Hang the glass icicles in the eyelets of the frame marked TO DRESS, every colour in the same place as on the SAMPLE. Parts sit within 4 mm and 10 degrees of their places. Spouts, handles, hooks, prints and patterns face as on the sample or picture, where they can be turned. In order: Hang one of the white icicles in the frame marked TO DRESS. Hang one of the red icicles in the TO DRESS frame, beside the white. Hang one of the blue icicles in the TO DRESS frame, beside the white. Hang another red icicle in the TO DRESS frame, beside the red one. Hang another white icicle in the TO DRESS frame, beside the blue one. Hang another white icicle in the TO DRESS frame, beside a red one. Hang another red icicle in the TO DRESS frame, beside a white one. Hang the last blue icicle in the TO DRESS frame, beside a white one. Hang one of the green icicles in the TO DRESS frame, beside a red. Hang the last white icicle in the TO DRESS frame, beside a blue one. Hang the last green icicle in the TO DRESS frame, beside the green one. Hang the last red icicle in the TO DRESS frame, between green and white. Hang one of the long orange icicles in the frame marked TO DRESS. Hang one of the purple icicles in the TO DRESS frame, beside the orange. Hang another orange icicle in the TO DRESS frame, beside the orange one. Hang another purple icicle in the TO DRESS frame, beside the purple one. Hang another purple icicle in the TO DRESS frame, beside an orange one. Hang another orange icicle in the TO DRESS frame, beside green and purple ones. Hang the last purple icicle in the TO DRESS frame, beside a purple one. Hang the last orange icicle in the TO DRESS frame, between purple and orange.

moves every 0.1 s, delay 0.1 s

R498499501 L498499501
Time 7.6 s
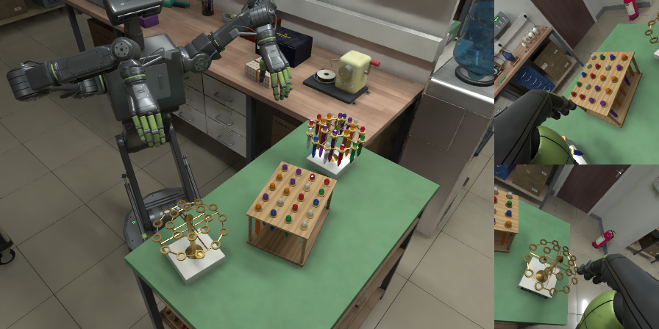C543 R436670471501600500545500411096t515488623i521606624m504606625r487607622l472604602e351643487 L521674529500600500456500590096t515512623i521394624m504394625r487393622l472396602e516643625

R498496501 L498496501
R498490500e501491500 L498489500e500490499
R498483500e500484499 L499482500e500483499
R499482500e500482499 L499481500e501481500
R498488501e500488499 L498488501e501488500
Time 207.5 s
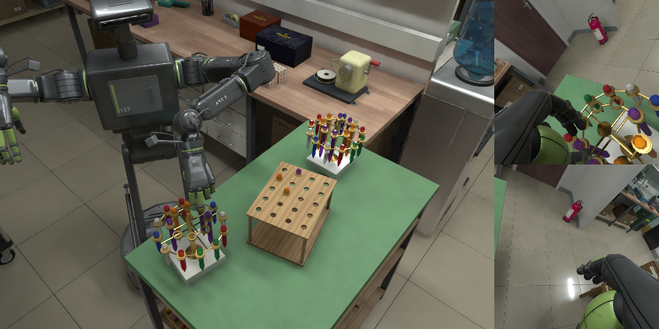C543 R353663446500600500525500403096t515488623i521606624m504606625r487607622l472604602e287656494 L468706434500600500472500596023t515472625i524434625m507434625r491460566l479461559e513647516

L549499523500497500500e525507535
L549499523500497500500
L549499522500496500500
L550500522500496500500
L550500522500497500500e515512534
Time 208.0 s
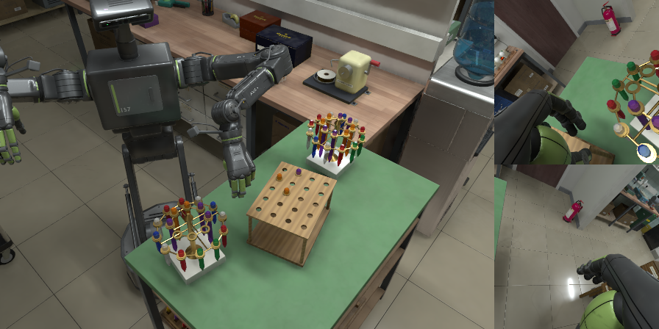C543 R353664446500600500525500403096t515488623i521606624m504606625r487607622l472604602e287656495 L495706445500600500465500594023t515472625i524434625m507434625r491460566l479461559e527653536

L550500522500497500500
L548505522500497500500
L546513521501497500500
L541522519501497499500
L535527516500497499500
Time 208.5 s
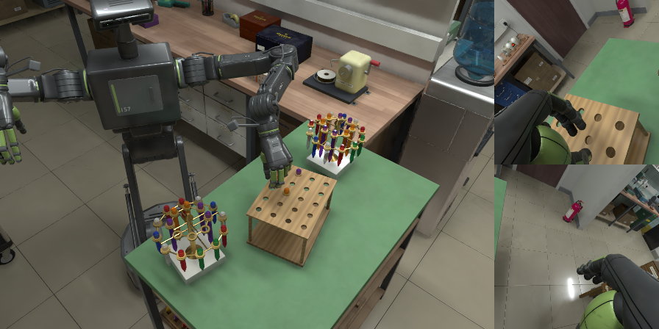C543 R353663446500600500525500403096t515488623i521606624m504606625r487607622l472604602e287656495 L522709456499600500460500592023t515472625i524434625m507434625r491460566l479461559e534662554

L525523511
L515515508500499500500
L506506504500499500500
hold
hold
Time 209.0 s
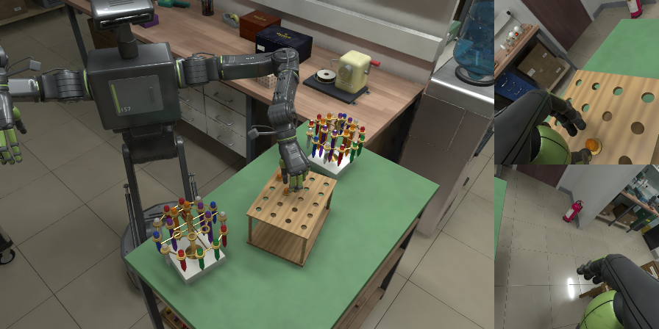C543 R353663446500600500525500403096t515488623i521606624m504606625r487607622l472604602e287656494 L535719462500600500457499590023t515472625i524434625m507434625r491460566l479461559e536668560

L499498501
hold
L499498501
L498498500
hold
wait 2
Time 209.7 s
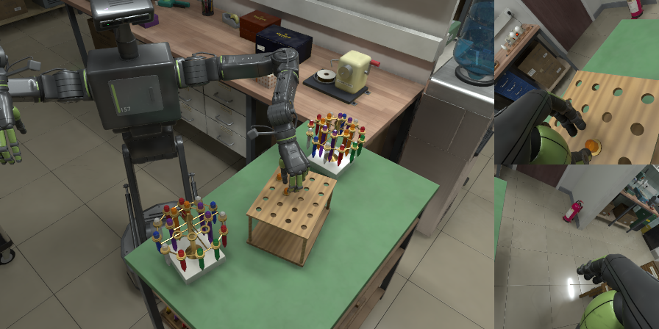C543 R353663446500600500525500403096t515488623i521606624m504606625r487607622l472604602e287656494 L534719461500600500457500590023t515472625i524434625m507434625r491460566l479461559e536668560

L499503502
L498507503
L498511503
L499512502t500494500i500505500m500505500e500500500
L499510501e500499500
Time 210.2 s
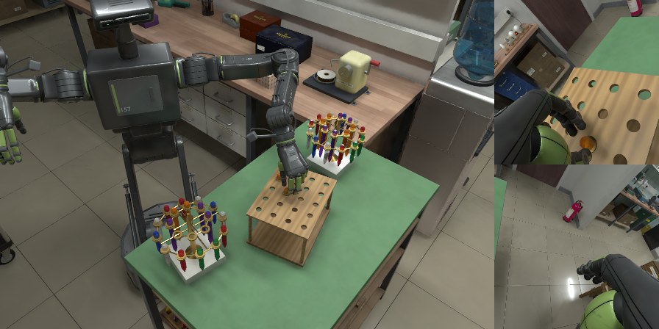C543 R353663446500600500525500403096t515488623i521606624m504606625r487607622l472604602e287656494 L534723462500600500457500590023t515472625i524434625m507434625r491460566l479461559e536668560

L499506501t500494500i500505500e500500499
Lt500494500i500505500m500505500
Lt500495500i500505500m500505500
Lt500498499i500501500m499500500
Lt501494498i499502499m499501499r499500499l500500499
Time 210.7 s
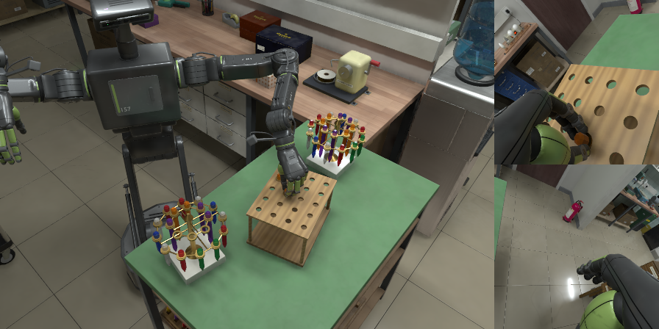C543 R353663446500600500525500403096t515488623i521606624m504606625r487607622l472604602e287656494 L534725462500600500457500590011t515467625i524440626m507441626r491460566l479461559e536668560

Lt501492497r499500497l500500497
Li499504499m500503499
Lr500500497
Lr500500497l501499498
Ll501499498
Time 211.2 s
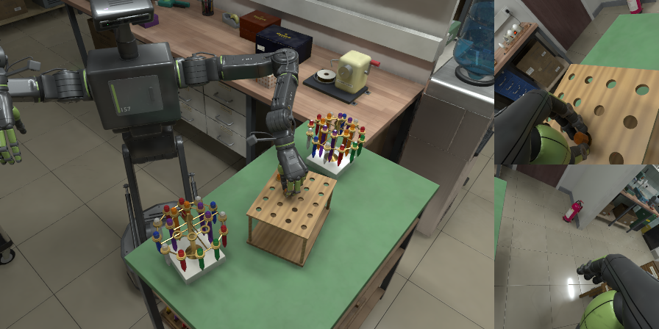C543 R353663446500600500525500403096t515488623i521606624m504606625r487607622l472604602e287656494 L534726462500600500457500590010t515465624i524440626m506440625r490460562l478461556e536668560

L500500501
Lr500499498l500499498
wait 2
L500492501
L500482501
L499465500
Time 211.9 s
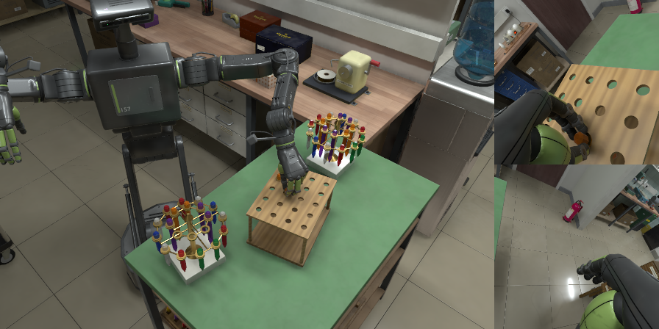C543 R353664446500600500525500403096t515488623i521606624m504606625r487607622l472604602e287656494 L534724462500600500457500590010t515465624i524440626m506440625r490459559l478459553e536668560

L499452501
L498445501
L498444501e497483496
L496444499e495478491
L494445497t500494499r500499500e494478489
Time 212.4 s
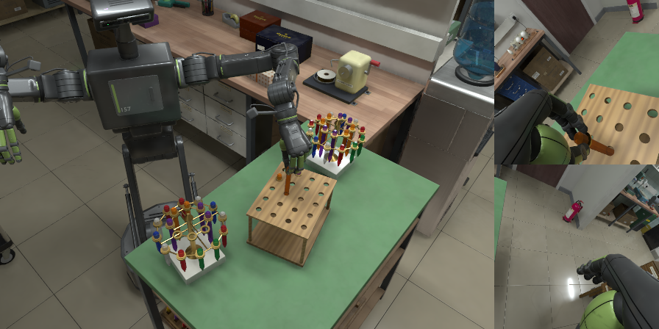C543 R353663446500600500525500403096t515488623i521606624m504606625r487607622l472604602e287656495 L534698462500600500457500590010t515465624i524440626m506440625r490459559l478459553e535663560

L487455493500501500500e493478485
L481465488500502500500e493481483
L474478483500502500500e492483479
L467490478500503500500e490484476
L461496474500503499500e488484472
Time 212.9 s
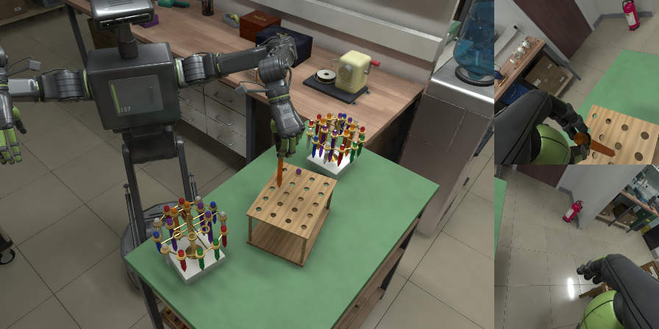C543 R353663446500600500525500403096t515488623i521606624m504606625r487607622l472604602e287656494 L524680455500600500459500591010t515466625i524440626m506440625r490458559l478459553e531652552

L456498471500503499500e486485469
L454498470500504500500e483485466
L455498470500504500500e480487465
L455498470499504500500e478488465
L455498470499504500500e476490465
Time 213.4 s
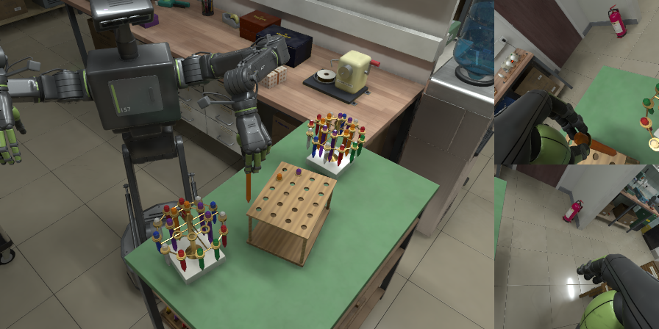C543 R353664446500600500525500403096t515488623i521606624m504606625r487607622l472604602e287656495 L500680439500600501466499594010t515466625i524440626m506440625r490458559l478459553e522644535

L456498470499504500500e474492465
L458499472499504500500e472493467
L464499476500503500500
L471498481500502500500
L478499486499502501500
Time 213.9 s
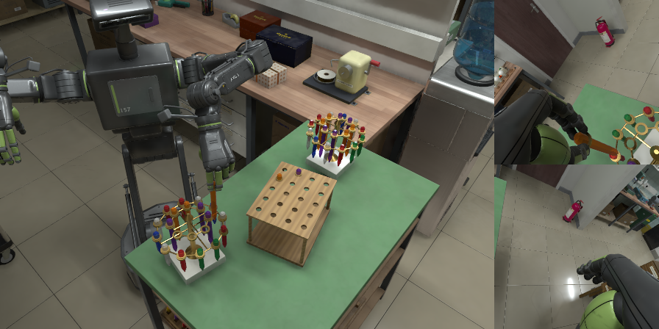C543 R353664446500600500525500403096t515488623i521606624m504606625r487607622l472604602e287656495 L478680424500600501472499596010t515466625i524440626m506440625r490458559l478459553e508639517

L485501491
L493503496
L498505499
L500504501
L500502501
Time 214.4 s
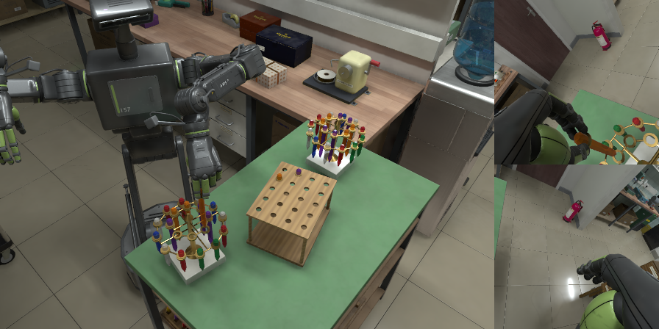C543 R353664446500600500525500403096t515488623i521606624m504606625r487607622l472604602e287656495 L472682420500600500473500596010t515466625i524440626m506440625r490458559l478459553e503640512

hold
L501499502
hold
hold
hold
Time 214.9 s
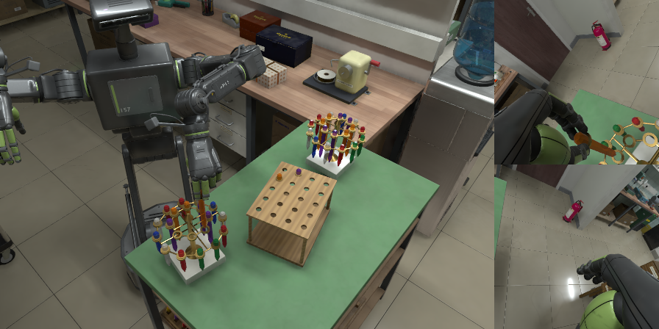C543 R353664446500600500525500403096t515488623i521606624m504606625r487607622l472604602e287656495 L472682420500600500473500596010t515466625i524440626m506440625r490458559l478459553e503641512

hold
hold
L502499502
hold
hold
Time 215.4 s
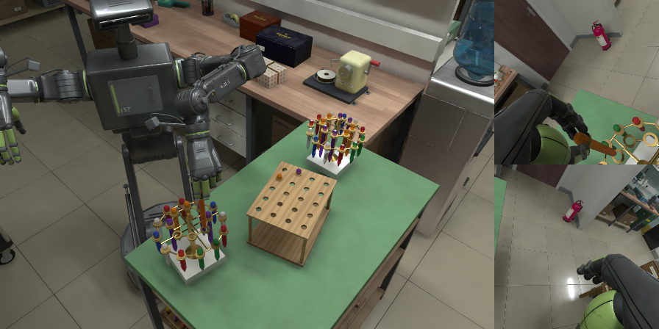C543 R353664446500600500525500403096t515488623i521606624m504606625r487607622l472604602e287656495 L472682420500600500473500596010t515466625i524440626m506440625r490458559l478459553e503641512

hold
L501500503
L501502503
L501504503
L501505503
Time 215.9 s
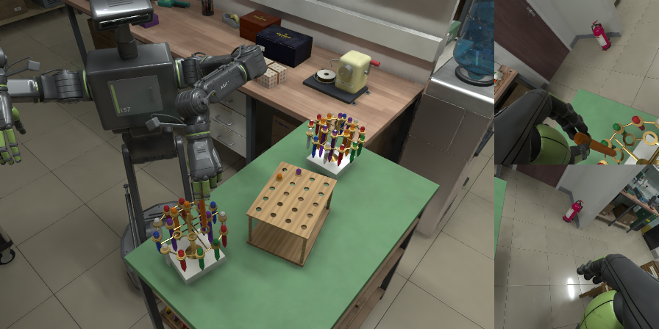C543 R353664446500600500525500403096t515488623i521606624m504606625r487607622l472604602e287656495 L472683420500600500473500596010t515466625i524440626m506440625r490458559l478459553e504641512

L501506502
L501506502
L501504502
hold
hold
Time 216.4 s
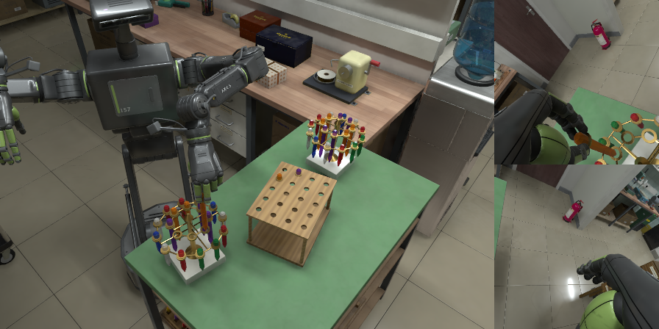C543 R353664446500600500525500403096t515488623i521606624m504606625r487607622l472604602e287656495 L472686421500600500473500596010t515466625i524440626m506440625r490458559l478459553e505642512

hold
L500506501
L500515501e501503499
L501528502
L501536502
L501541503
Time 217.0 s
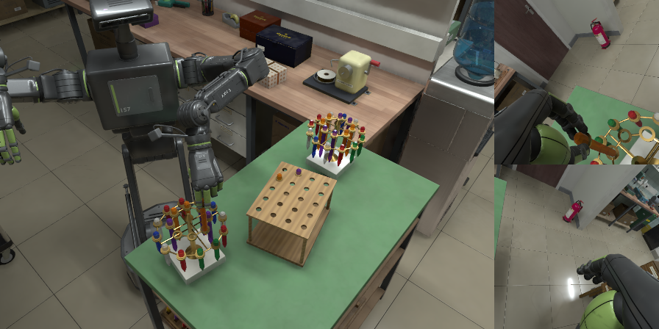C543 R353664446500600500525500403096t515488623i521606624m504606625r487607622l472604602e287656495 L472693421500600500473500596010t515466625i524440626m506440625r490458559l478459553e506644512

L501540502t499494498i499505498
L501536502e502513495
L501530502
L501519502
L500512502t501495499i500502499
